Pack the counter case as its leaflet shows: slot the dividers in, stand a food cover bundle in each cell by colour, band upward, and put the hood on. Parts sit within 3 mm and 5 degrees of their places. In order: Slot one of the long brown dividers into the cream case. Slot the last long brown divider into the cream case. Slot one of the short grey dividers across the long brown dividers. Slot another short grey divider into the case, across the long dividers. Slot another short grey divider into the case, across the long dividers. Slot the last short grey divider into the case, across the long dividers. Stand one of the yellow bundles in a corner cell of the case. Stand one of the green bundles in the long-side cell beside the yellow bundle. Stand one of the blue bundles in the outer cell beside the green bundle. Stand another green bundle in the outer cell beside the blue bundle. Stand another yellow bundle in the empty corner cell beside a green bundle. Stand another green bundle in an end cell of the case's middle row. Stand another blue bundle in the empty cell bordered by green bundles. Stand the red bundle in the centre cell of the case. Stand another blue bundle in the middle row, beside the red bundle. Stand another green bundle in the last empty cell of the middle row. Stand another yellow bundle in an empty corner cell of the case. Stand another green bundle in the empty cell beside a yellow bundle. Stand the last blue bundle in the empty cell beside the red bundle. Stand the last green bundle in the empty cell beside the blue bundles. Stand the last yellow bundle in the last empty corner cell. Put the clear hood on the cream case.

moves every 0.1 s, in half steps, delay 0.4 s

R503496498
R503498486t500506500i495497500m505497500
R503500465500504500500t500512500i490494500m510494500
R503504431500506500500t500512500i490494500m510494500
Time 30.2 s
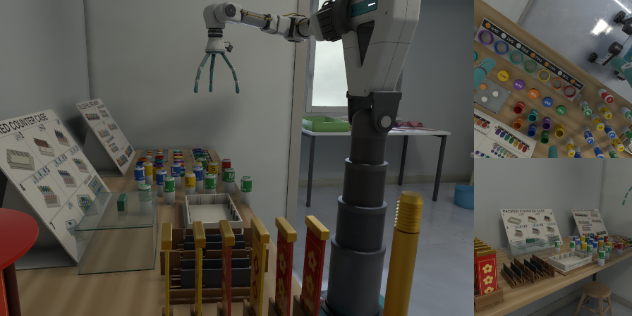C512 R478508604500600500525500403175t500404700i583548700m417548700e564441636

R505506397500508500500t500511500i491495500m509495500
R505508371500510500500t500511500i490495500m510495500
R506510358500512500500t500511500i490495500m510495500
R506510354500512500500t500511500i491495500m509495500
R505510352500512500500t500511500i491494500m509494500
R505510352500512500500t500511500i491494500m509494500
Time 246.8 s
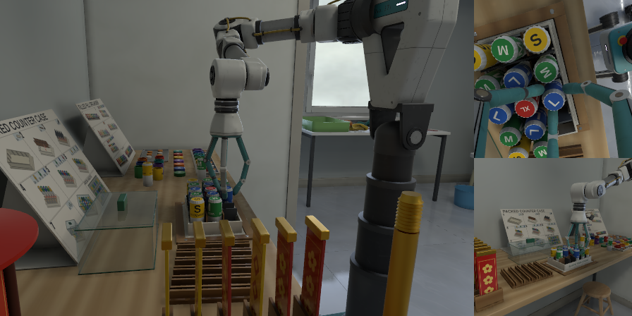C512 R495569457501600498583498444030t500479699i519511700m481511700e495462544

R502416503t500498500m499501500
R497398514i501501500
R489414550e525444562
R478446588
R471478621502500499500
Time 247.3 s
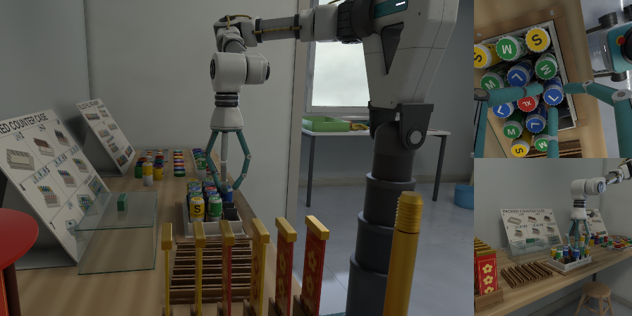C512 R495564457501600498583498444034t500477699i521512699m479512699e495460544

R467492633
R467496638
R464498637503500501500
R464498637
R464498637e583498592
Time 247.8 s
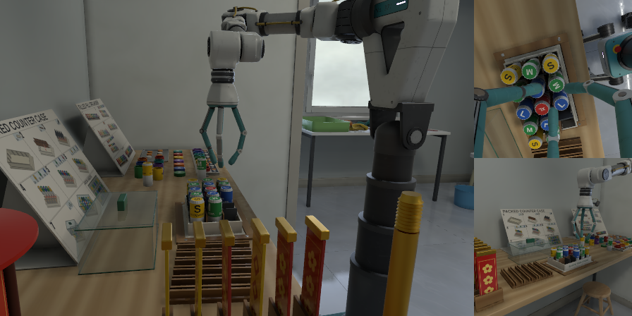C512 R491551471501600498583498444036t500475699i521513699m479512699e501452557

R464498637e584498584
R466496636
R466496636
R467498638
R464498637
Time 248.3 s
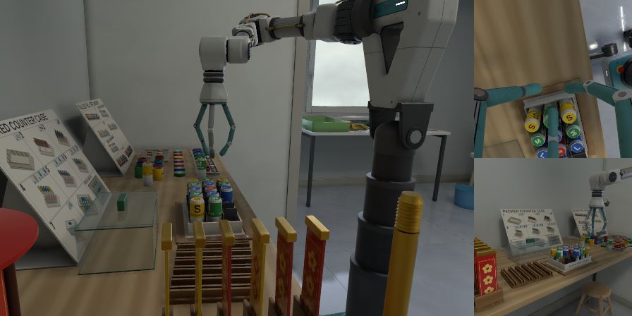C512 R484551499501600499583498444036t500475699i521513699m479512699e516452579

R464498637504500502500
R466500636
R468506632
R474528607
R481548578
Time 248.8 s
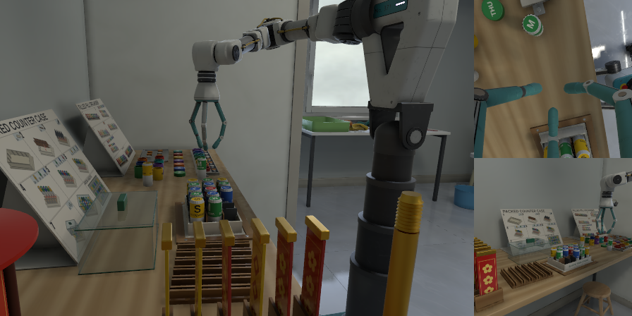C512 R476551526501600499583498444036t500475699i521513699m479512699e533453592

R489556543
R496550519e491502497
R500532504
hold
hold
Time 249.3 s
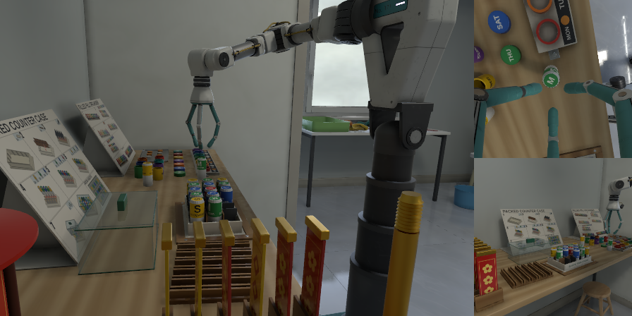C512 R470556549500600500583499444036t500475699i521513699m479512699e543456598

hold
hold
R503512498t500498500i502501500m498501500
R502526499
R502540499m498501500
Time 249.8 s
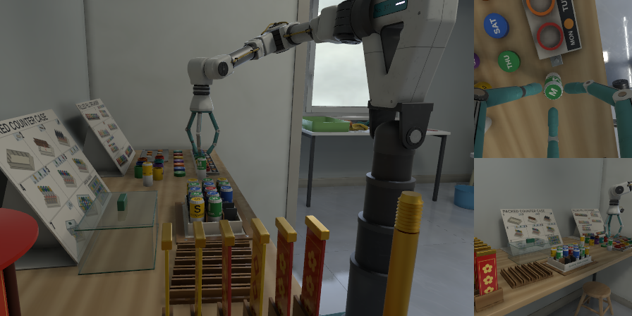C512 R470562550500600500583500444036t500475699i521513699m479512699e542456598

R502542499
R503530498
hold
hold
hold
hold
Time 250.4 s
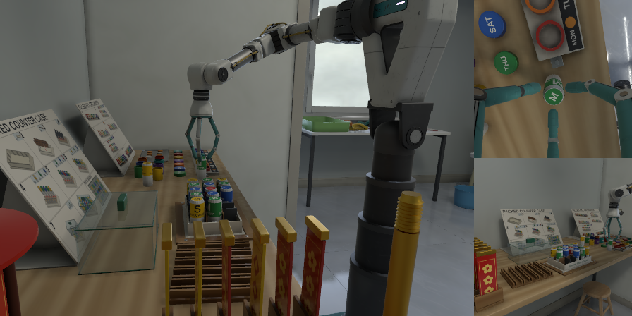C512 R470567550500600500583500444041t500473699i523514699m477514699e540457597

R502500499t500504500i496498500m504497500
hold
Ri496498500m504498500
Rt500504500i496498500m504498500
R503492498i497498500
R503484498t500504500i501500500m501500500
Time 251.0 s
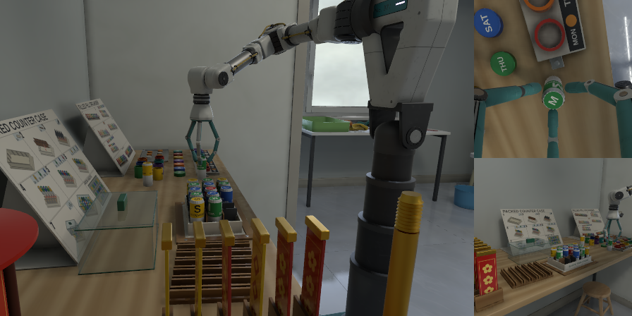C512 R470570550500600500583500444036t500476699i521513699m479512699e539457596

R503464498t500504499i493496498m507496498
R503442498t500509497i486491495m514491495
R503410493t500513495i480488492m520487492
R507386481i481489493m519489493
R515382453
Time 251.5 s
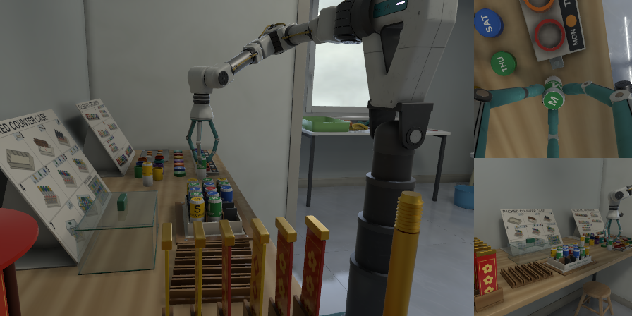C512 R470569550500600500583500444030t500480699i519511700m481511700e539457596

R523398421i482490494
R530430388e467482486
R536462368e447482472
R540482358e436482463
R543494356e428484454
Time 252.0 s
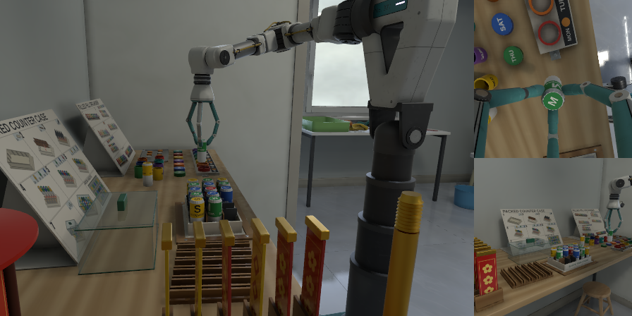C512 R471551547499600500583500444027t500480698i517510699m483510699e544455599

R542496354e422486448
R542498354e419486440
R541498353e415486431
R542498354e415486424
R542498354e416488416
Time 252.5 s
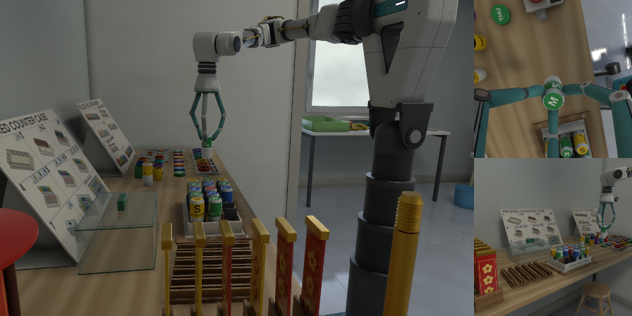C512 R478545521500600501583501444027t500480698i517510699m483510699e533452593

R542498354e417492408
R542498354e419494400
R542498354e424496392
R542498354e429496382
R540498355e434500378
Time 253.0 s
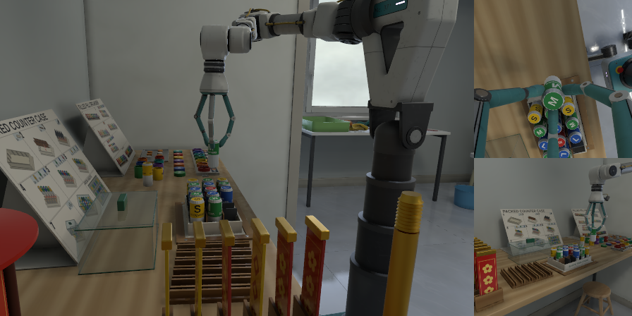C512 R485545492500600501583501444027t500480698i517510699m483510699e515448577

R538500366e446500383
R535500380
R528502406
R521504432
R513504461
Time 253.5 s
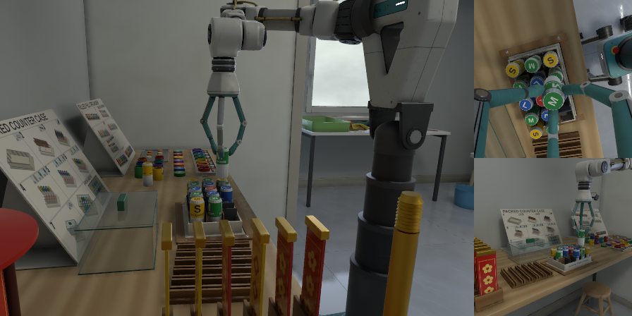C512 R493545464500600501583500444027t500480698i517510699m483510699e499447553

hold
hold
R503498498498500501500
Rt500512497i481491493m519489492
hold
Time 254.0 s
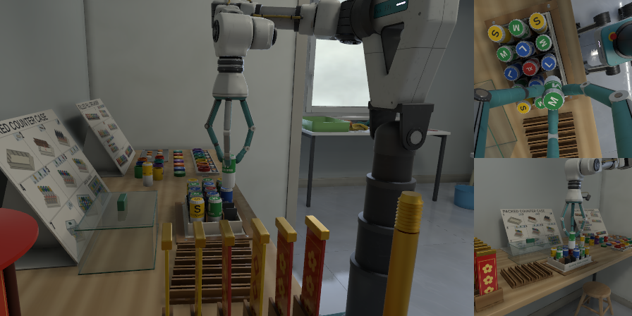C512 R497546448500600501583500444027t500480698i517510699m483510699e493448536

hold
R502518499499500498500t500511497i483491494m518489493
R502542499498500497500m517490494
R501568502t500510497i484492494
R503582501m516491494
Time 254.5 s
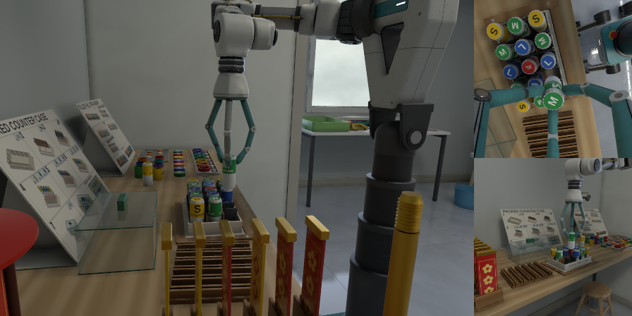C512 R497546447500600500583500444027t500480698i517510699m483510699e493448535

R503586501
R503582498i485492495e499546491
R503570498
R502554499
R504534500
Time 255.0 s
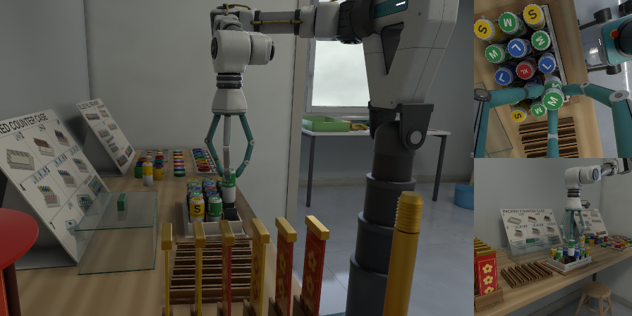C512 R497556448502600499583498444027t500480698i517510699m482510699e493454535

R502516499
hold
hold
hold
hold
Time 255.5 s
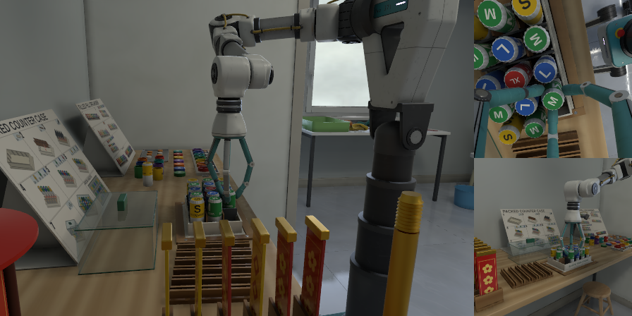C512 R497568448502600499583498444027t500480698i517510699m482510699e492462533

R502500499t500507498i489494496m512494496
R502502499t500502500i496498499m504498499
Rt500499500i501500500m499500500
R502500499t500499500i501501500m499500500
R502494499t500498500i501501500m499501500
R502484499i501501500m499501500
R502464499
R502442499i501501500m498501500
R494414506t500499500i502500500
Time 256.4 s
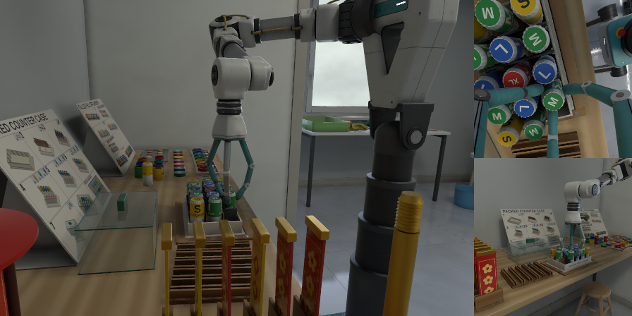C512 R497569448501600499583498444031t500478699i519511699m481511699e492462533

R484398520i502500500
R459416548t500498501e517444560
R432450579e527464583
R412480599e534482594
R402494610e537490591
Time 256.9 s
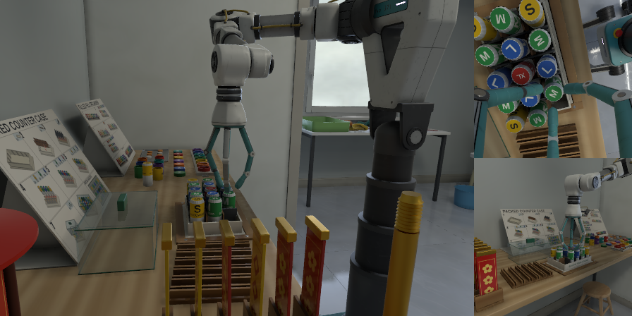C512 R497560448501600499583498444035t500477699i520512699m479512699e493458535

R401496613501500502500
R401498613
R400498614
R400498614
R400498614e529496548
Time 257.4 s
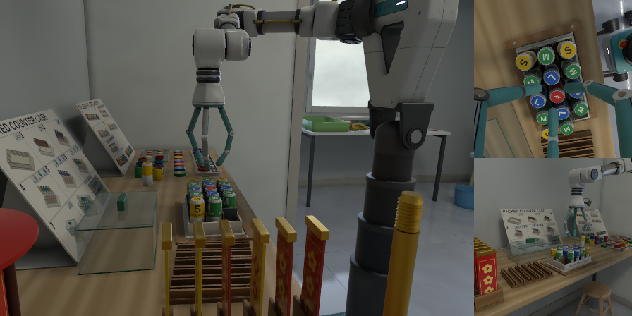C512 R482551464501600498583498444037t500475700i521512699m479512699e497451550

R401498613
R400496611
R401496613
R400496614
R400498614e503502505
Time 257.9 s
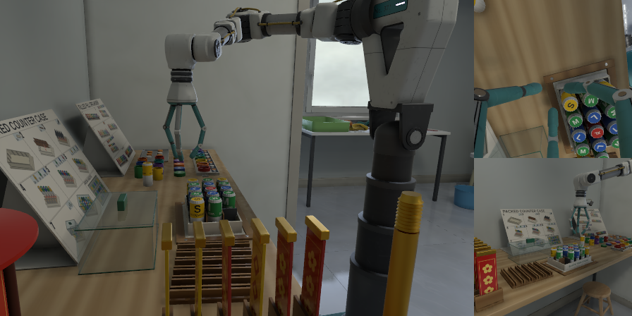C512 R462552487501600499583498444037t500475700i521512699m479512699e504451563

R399498612502500503500e499506498
R404502609e491510489
R419526592e486524483
R441548571e483528478
R465558542e483534478
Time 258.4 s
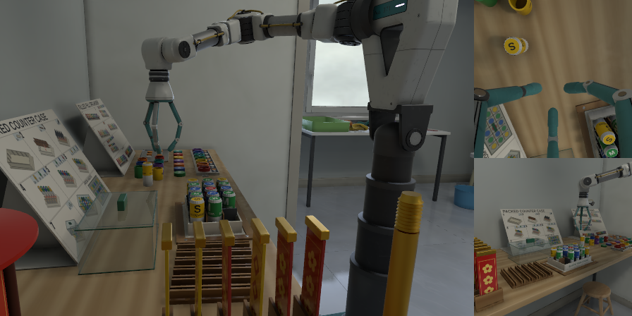C512 R441551510501600499583498444037t500475700i521512699m479512699e508451568

R484552520e489528483
R496534505
hold
hold
hold
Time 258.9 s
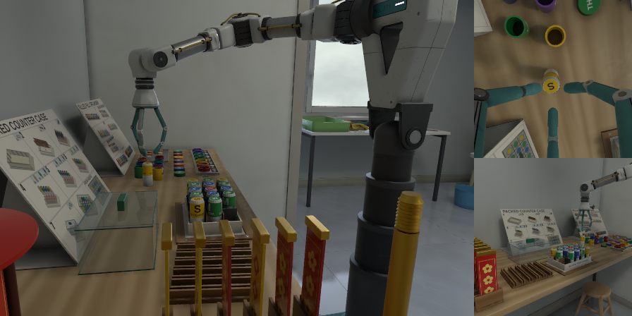C512 R427559526501600499583499444037t500475700i521512699m479512699e506454565

hold
R504510500t500498500i502501500m498501500
R504524500
R503538498
R503542498
R503530498
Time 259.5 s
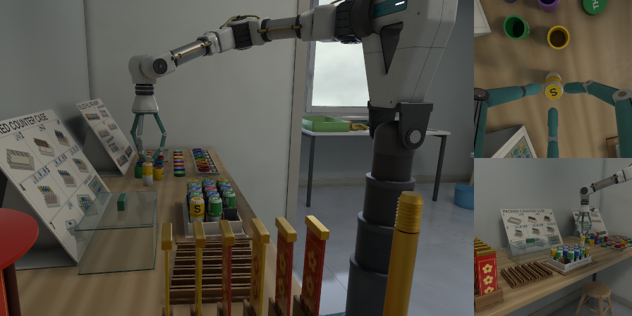C512 R427562526500600499583500444037t500475700i521512699m479512699e505457564

hold
hold
hold
hold
R502500499t500505500i496498500m504498500
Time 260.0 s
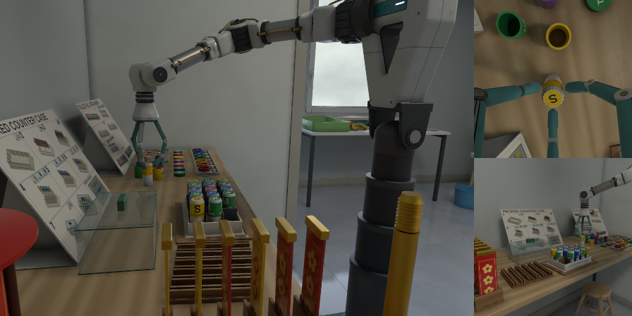C512 R427569526500600499583500444041t500473700i523513699m477513699e504460563

hold
Rt500505500m504498500
Rt500504500i496498500m504498500
R503492498t500502500i499499500m502499500
R503484498t500507497i492495497m509495497
R503464498t500513495i485491494m516491494
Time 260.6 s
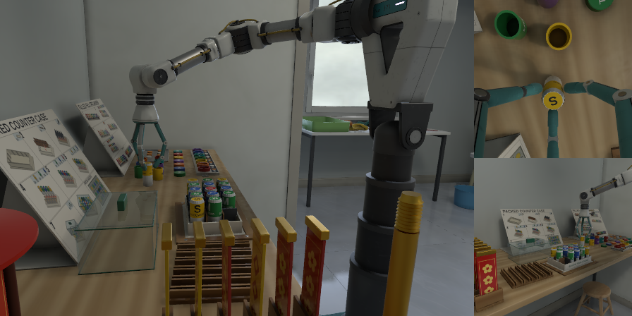C512 R427570526500600499583500444034t500477700i520512699m479512699e504460563

R503444498t500515495i481489493m519489493
R507412496e507464515
R511388488t500513496i482490494m518488493e512448519
R531384466502500499500
R550396442
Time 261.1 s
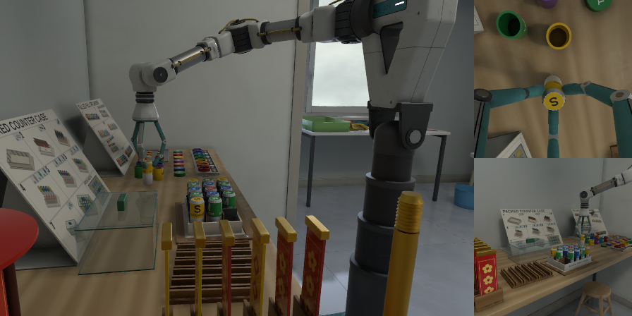C512 R427567526500600499583500444027t500481698i518510699m482511699e505460563

R572428416
R583456399
R591480390e500490496
R593492386e492494488
R595496385e489494483
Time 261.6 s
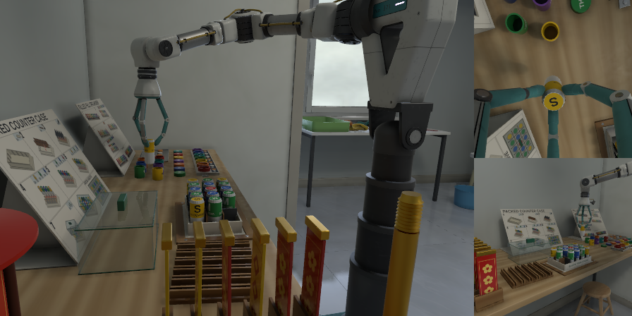C512 R431548521500600500583500444027t500481698i517510699m482511699e507451567

R596498386e486492478
R596498386
R596498386
R595498385
R596498386
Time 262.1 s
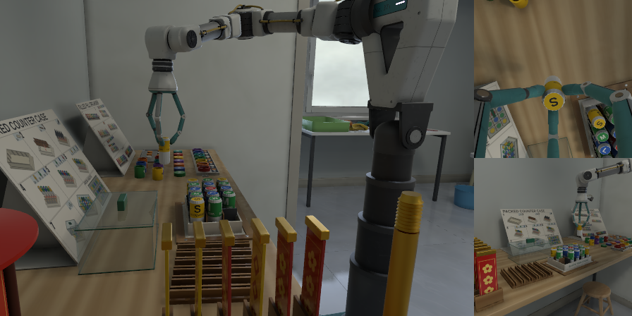C512 R449545499500600500583501444027t500481698i517510699m482511699e507448567

R596498386e469494441
R596498386
R593496386
R593496386
R596498386
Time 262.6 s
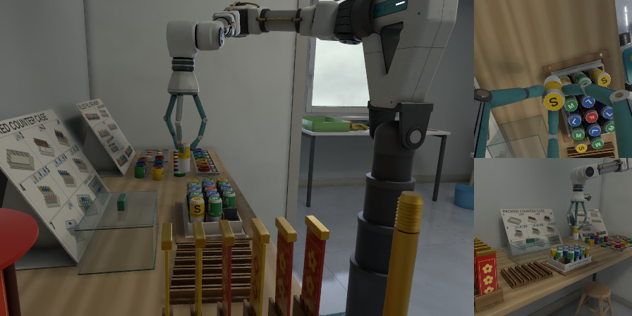C512 R467545477500600501583500444027t500481698i517510699m482511699e502447559

R594498387e471502410
R588500396e473502410
R577500408e480502418
R562502430
R546504449
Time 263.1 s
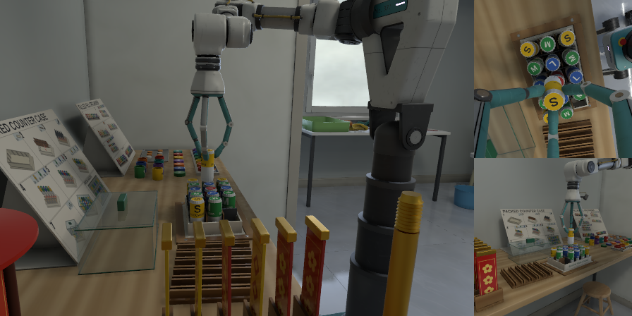C512 R485544454500600500583500444027t500481698i517510699m482511699e495446543

R527504471
R514502484
hold
hold
hold
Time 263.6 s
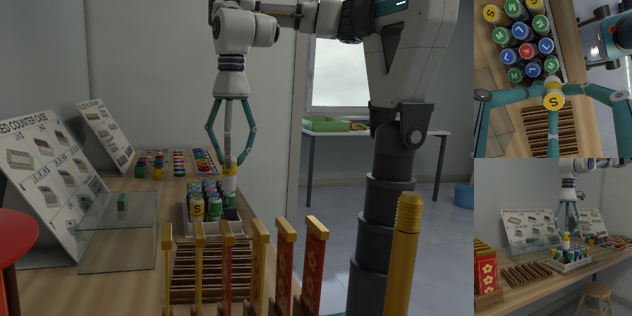C512 R498545439500600501583500444027t500481698i517510699m482511699e491447527

Rt500512497
R503510501497500499500
R501530502496500498500t500511497i484491494m517490493
R502556503495500496500t500511497i485491495m517490494
R501574502i486492495m516491494
R503584501
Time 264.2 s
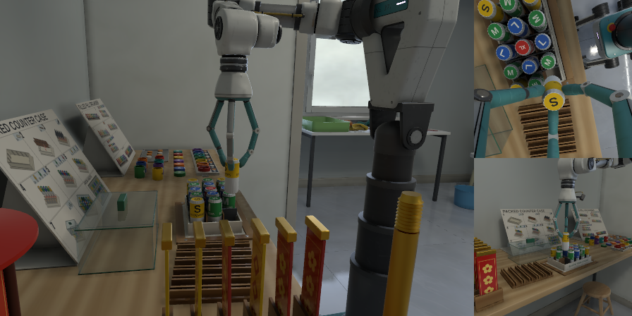C512 R499545438500600500583500444027t500481698i517510699m482511699e491447525

R502586499t500510497e500550496
R502578499e500544493
R502564499
R502544499
R503526498
